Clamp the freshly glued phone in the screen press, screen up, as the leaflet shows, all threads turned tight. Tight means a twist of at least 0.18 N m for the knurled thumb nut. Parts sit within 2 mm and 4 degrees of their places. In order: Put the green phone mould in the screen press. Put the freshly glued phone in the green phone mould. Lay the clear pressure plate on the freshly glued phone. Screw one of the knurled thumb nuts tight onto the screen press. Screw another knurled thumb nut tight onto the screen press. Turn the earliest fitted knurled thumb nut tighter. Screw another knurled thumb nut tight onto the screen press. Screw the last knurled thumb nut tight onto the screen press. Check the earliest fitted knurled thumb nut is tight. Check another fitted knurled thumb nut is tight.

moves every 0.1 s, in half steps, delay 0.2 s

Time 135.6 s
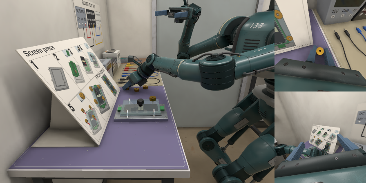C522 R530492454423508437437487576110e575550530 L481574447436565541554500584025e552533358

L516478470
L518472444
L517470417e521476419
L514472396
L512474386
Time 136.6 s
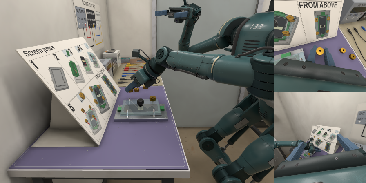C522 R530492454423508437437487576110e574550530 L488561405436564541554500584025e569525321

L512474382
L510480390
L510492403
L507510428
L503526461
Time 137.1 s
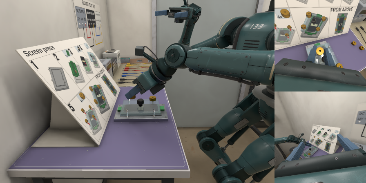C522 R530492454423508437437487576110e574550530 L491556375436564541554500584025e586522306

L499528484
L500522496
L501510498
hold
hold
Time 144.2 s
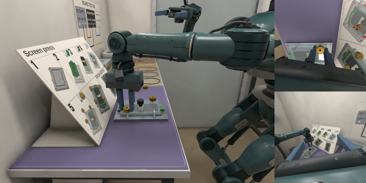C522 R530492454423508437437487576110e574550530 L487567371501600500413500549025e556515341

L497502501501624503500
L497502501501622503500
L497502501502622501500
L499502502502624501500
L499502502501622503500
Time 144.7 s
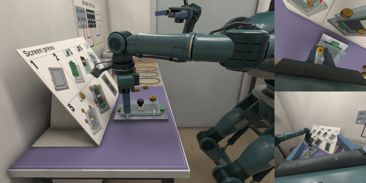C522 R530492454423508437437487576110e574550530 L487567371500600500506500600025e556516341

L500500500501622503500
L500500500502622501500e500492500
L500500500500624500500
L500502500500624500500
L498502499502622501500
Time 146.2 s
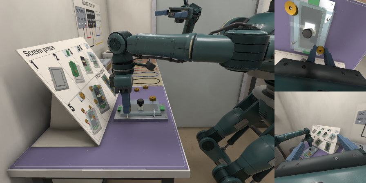C522 R530492454423508437437487576110e574550530 L487567371501600500479500402025e556516341

hold
L500500500500500500500
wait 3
L497500501502450501510
L496500503500400500508
L497500501500378500500
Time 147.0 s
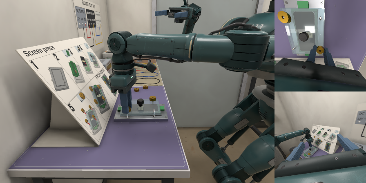C522 R530492454423508437437487576110e574550530 L487567371501600500477500403025e556516340

L500502500498378499500
L500500500498378499500
L500500500498376499500
L500500500500378500500
L500500500500378500500
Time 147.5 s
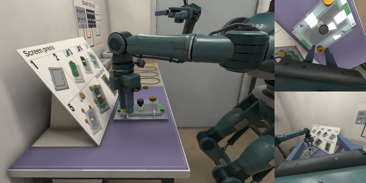C522 R530492454423508437437487576110e574550530 L487567372500600500576500435033e556516341

L500500500498378499500
L500500500499376497500
L500500500500376500500
L500500500500378500500
L500500500498378499500
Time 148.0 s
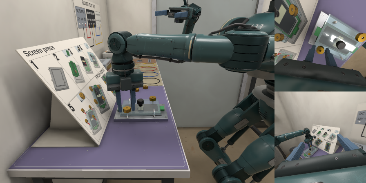C522 R530492454423508437437487576110e574550530 L487567372500600500592500540033e556516341

L500500500499378497500
L500500500499378497500
L500500500500378500500
L500502500498376499500
L500502500498376499500e503492499
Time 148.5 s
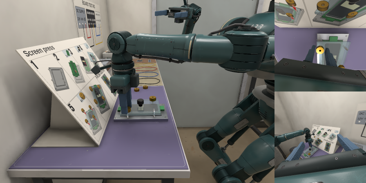C522 R530492454423508437437487576110e574550530 L487567372500600500493500600033e556516341

L500500500498378499500
L500498500500378500500
L500498500500378500500
L500500500499378497500
L500500500499376497500
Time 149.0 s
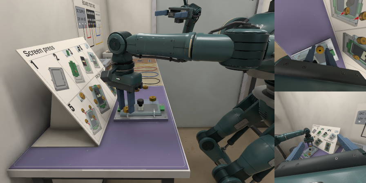C522 R530492454423508437437487576110e574550530 L487567372500600500412500548033e556515341

L500500500500376500500
L500500500500378500500
L500500500499386497500
L500500500499426497500
L500500500500472500500
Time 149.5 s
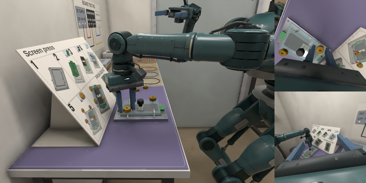C522 R530492454423508437437487576110e574550530 L487567371500600500418500442033e556515341

hold
hold
L500500500500550500487
L500500500500600500500
L500500500502620501500
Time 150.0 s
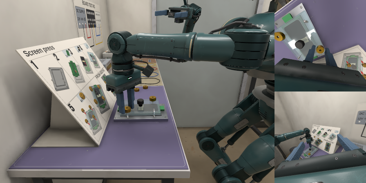C522 R530492454423508437437487576110e574550530 L487567372500600500431500428033e556515341

L500500500501622503500
L500500500501624503500
L498500499501622503494
L498500499502622501500
L498502499501624503500
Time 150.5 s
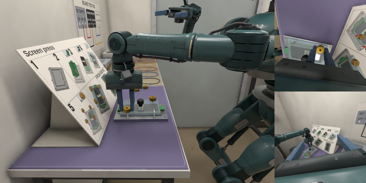C522 R530492454423508437437487576110e574550530 L487567372500600500404500528025e556516341

L498502499501624503500
L498502499501622503500
L497500501501622503500
L497500501501622503500
L497500501501624503500
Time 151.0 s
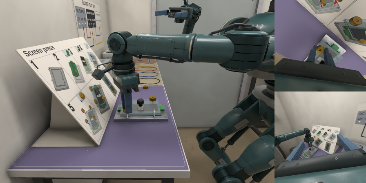C522 R530492454423508437437487576110e574550530 L487567371501600500483500599025e556516341

L497502501502624501500
L497502501502622501500
L497502501502622501500
L497500501502622501500
L499502502502622501500
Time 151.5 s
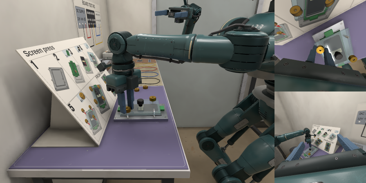C522 R530492454423508437437487576110e574550530 L487567371500600499581500558025e556516341

L499502502504622502500
L499502502504624502500
L499502502502624501500
L499502502501622503500e501494498
L499502502501622503500
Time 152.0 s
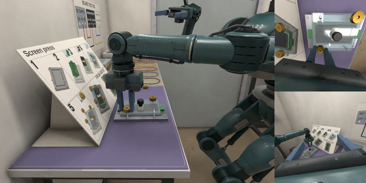C522 R530492454423508437437487576110e574550530 L487567371500600500588500452025e556517341

L499500502502624501500
L499500502502622501500
L499500502502614501500
L499500502502574501500
hold
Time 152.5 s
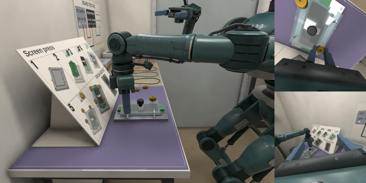C522 R530492454423508437437487576110e574550530 L487567371500600500497500400025e556516341

L499500502500504500500
hold
L500500500500492500510
L500500500500450500508
L500500500500404500500
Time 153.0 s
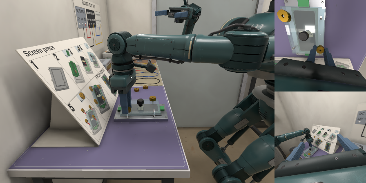C522 R530492454423508437437487576110e574550530 L487567371500600500475500403025e556516341

L500502500498382499500
L500502500498378499500
L500500500498378499500
L501500498500376500500
L501500498500378500500
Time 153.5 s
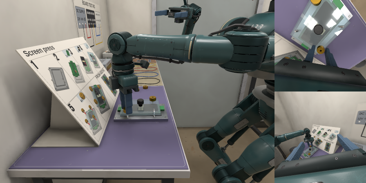C522 R530492454423508437437487576110e574550530 L487567372500600500569500428033e556516341

L500500500501378498500
L500500500499376497500
L500500500498376499500
L500500500498378499500
L500500500500378500500
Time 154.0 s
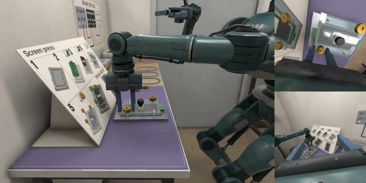C522 R530492454423508437437487576110e574550530 L487567372500600500595500530033e556517341

L500500500500378500500e501492498
L500500500498378499500
L500498500499376497500
L500500500501378498500
L500500500500378500500
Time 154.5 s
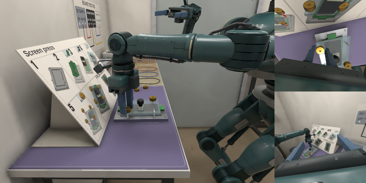C522 R530492454423508437437487576110e574550530 L487567371500600499525501597033e556516341

L500500500498378499500
L500500500498378499500
L500500500498376499500
L500500500498378499500
L500500500501378498500
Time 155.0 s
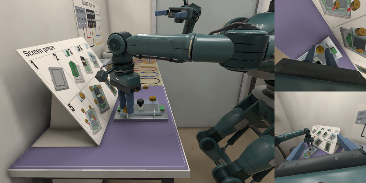C522 R530492454423508437437487576110e574550530 L487567372500600500424500565033e556516341

L500500500501376498500
L500500500498376499500
L499500502498378499500
L499500502500386500500
L500500500501426498500
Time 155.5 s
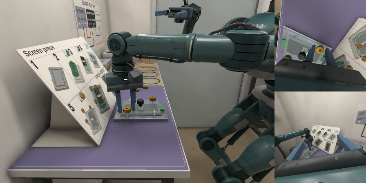C522 R530492454423508437437487576110e574550530 L487567372500600500408500460033e556516341

L501500498501472498500
L500500500500496500500
hold
hold
L500500500500550500486
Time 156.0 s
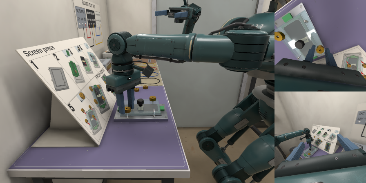C522 R530492454423508437437487576110e574550530 L487567372500600500434500425033e556516341

L500498500500600500500
L500500500502620501500
L500500500502622501500
L500500500501624503500
L498500499501624503500
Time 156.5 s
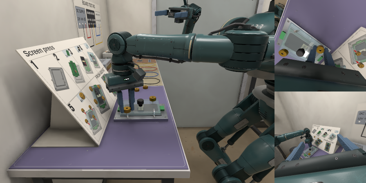C522 R530492454423508437437487576110e574550530 L487567372501600501401501483025e556516341

L498500499501622503500
L498500499501622503500
L498500499501624503500
L498500499501624503500
L497500501501622503500
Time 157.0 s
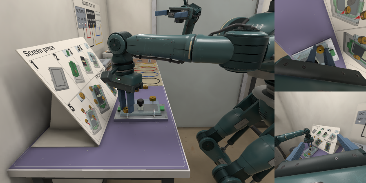C522 R530492454423508437437487576110e574550530 L487567372501600500442501581025e556516341

L497500501502622501500
L497500501502624501500
L497500501504624502500
L496500503504624502500
L496500503504622502500e503492499
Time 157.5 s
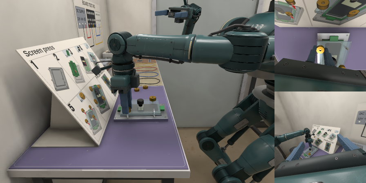C522 R530492454423508437437487576110e574550530 L487567371501600499548501588025e556517341

L496500503504622502500
L498500504502624501500
L498500504501624503500
L498500504503622504500
L498500504504622502500
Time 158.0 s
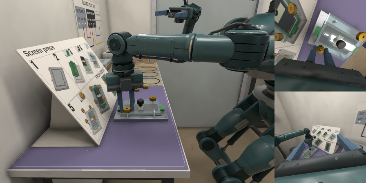C522 R530492454423508437437487576110e574550530 L487567371500600499600500495025e556516341

L498500504502624501500
L499500502502624501500
L501500503502624501500
L501500503502624501500
L501500503502614501500
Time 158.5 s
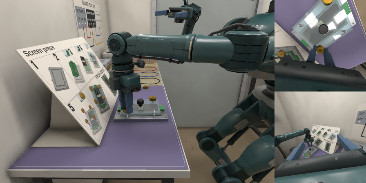C522 R530492454423508437437487576110e574550530 L487567371500600500540500408025e556516341

L501500503502574501500
hold
hold
hold
L500500500500450500510
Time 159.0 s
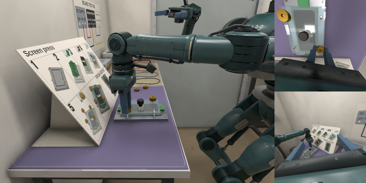C522 R530492454423508437437487576110e574550530 L487567371500600500475500403025e556517341

L500500500501400498508
L500500500501378498500
L500502500500378500500
L500500500498378499500
L501500498498378499500
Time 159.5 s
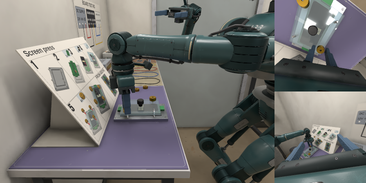C522 R530492454423508437437487576110e574550530 L487567372500600500541500409033e556517341

L500500500500378500500
L500500500500378500500
L500500500501376498500e500494500
L500500500499376497500
L500500500498378499500
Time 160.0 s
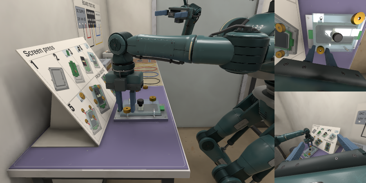C522 R530492454423508437437487576110e574550530 L487567372500600500600500497033e556516340

L500502500498378499500
L500500500500376500500
L500500500500378500500
L500500500498378499500
L500500500499378497500
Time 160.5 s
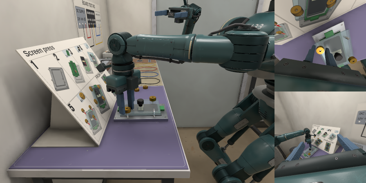C522 R530492454423508437437487576110e574550530 L487567372500600500546500589033e556516340

L500500500499378497500
L500500500500376500500
L500500500498376499500
L500500500498378499500
L500500500498378499500
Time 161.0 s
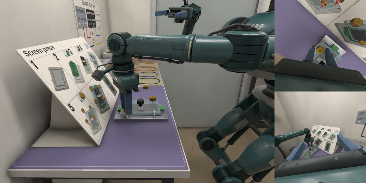C522 R530492454423508437437487576110e574550530 L487567372500600500440500580033e556516341

L500500500500378500500
L500500500501378498500
L500500500499378497500e501492503
L500500500499378497500
L500498500498384499500
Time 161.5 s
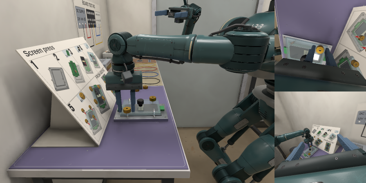C522 R530492454423508437437487576110e574550530 L487568372500600501402500482033e556516341

L500498500500426500500
L500500500500472500500
hold
hold
L500500500500550500487
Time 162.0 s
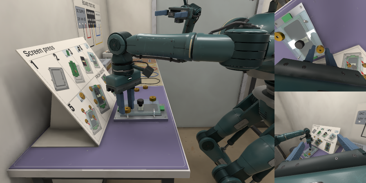C522 R530492454423508437437487576110e574550530 L487567372500600500434500425033e556515341

L500500500502600501500
L500500500502622501500
L500500500501622503500
L500500500501622503500
L498500499501622503494
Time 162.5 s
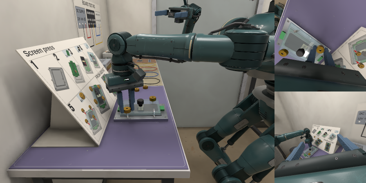C522 R530492454423508437437487576110e574550530 L487567372501600500401501484025e556516341

L498500499499624502500
L498500499501624503500
L498500499501624503500
L498500499501622503500
L497500501501622503500
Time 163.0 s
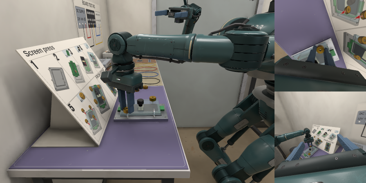C522 R530492454423508437437487576110e574550530 L487567372501600500442500582025e556516341

L497502501502624501500
L497502501502624501500
L497502501502624501500
L497502501504622502500
L496502503504622502500
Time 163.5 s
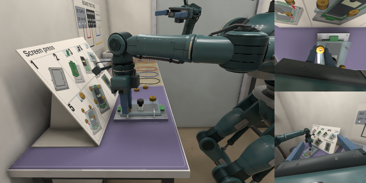C522 R530492454423508437437487576110e574550530 L487567371501600499548501588025e556516341

L496502503502624501500
L498502504501622503500
L498502504502622501500
L498502504502624501500e503494499
L498500504502624501500
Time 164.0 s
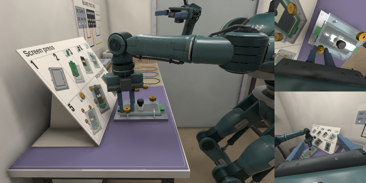C522 R530492454423508437437487576110e574550530 L487568371500600499600500496025e556517341

L499500502502624501500
L499500502502624501500
L499500502502624501500
L501502503502622501500
L501502503502614501500
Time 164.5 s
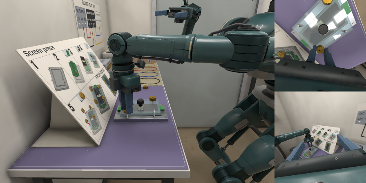C522 R530492454423508437437487576110e574550530 L487568371500600499539499408025e556516341

L501502503502574501500
hold
hold
L500500500501500498500
hold
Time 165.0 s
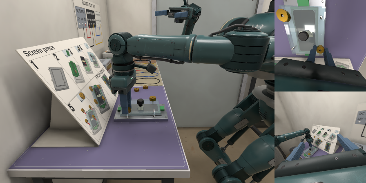C522 R530492454423508437437487576110e574550530 L487568371499600500475500403025e556516340

hold
L500500500500450500510
L500500500500400500508
L500500500500378500500
L500502500500378500500
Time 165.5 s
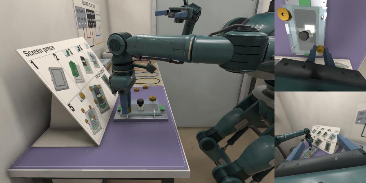C522 R530492454423508437437487576110e574550530 L487568372500600500509500400033e556517341

L500502500501378498500
L500500500501376498500
L500500500498376499500
L500500500498376499500
L500500500498378499500
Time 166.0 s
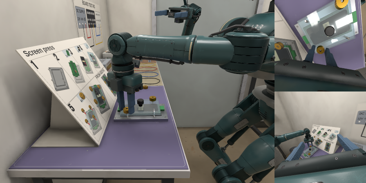C522 R530492454423508437437487576110e574550530 L487568372500600500594500465033e556517340

L500500500501376498500
L500500500501376498500
L500500500498378499500e503494499
L500500500498378499500
L502500501498378499500
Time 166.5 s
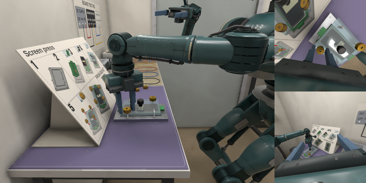C522 R530492454423508437437487576110e574550530 L487568371500600500580500560033e556517341

L500500500500376500500
L500500500500376500500
L500500500498378499500
L500500500499386497500
L500500500501426498500
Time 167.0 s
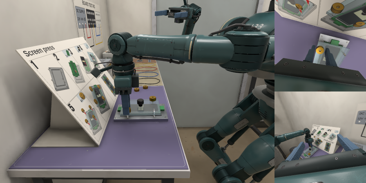C522 R530492454423508437437487576110e574550530 L487568372500600500481500598033e556516341

L500500500500472500500
hold
hold
L500500500500548500488
L500498500502596501500
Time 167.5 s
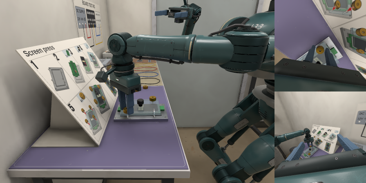C522 R530492454423508437437487576110e574550530 L487568371500600500441500581033e556516341

L500498500502616501500
L499500502502618501500
L499500502501620503500
L500500500501620503500
L500498500502620501500
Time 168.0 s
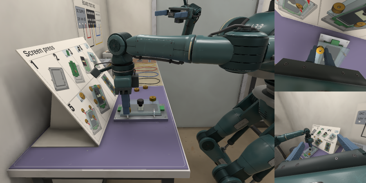C522 R530492454423508437437487576110e574550530 L487568371500600500524500597025e556517341

L500498500500618500500
L500498500502618501500
L500498500502618501500
L500498500501620503500
L500498500501620503500
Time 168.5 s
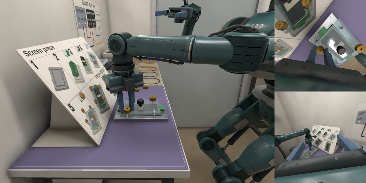C522 R530492454423508437437487576110e574550530 L487568372500600500597500524025e556517340

L500498500502620501500
L497498501500618500500
L497498501501618503500
L497498501501618503500
L497498501501620503500
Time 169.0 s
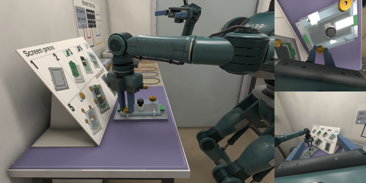C522 R530492454423508437437487576110e574550530 L487568371500600500567500426025e556517340

L497498501501612503500
L497498501502572501500
L499498502500528500500
hold
hold
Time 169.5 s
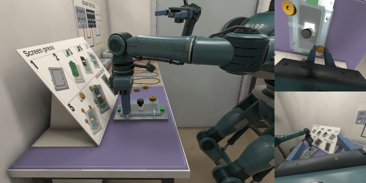C522 R530492454423508437437487576110e574550530 L487568371500600500488500401026e556517341

L502500501500500500517
hold
hold
hold
hold
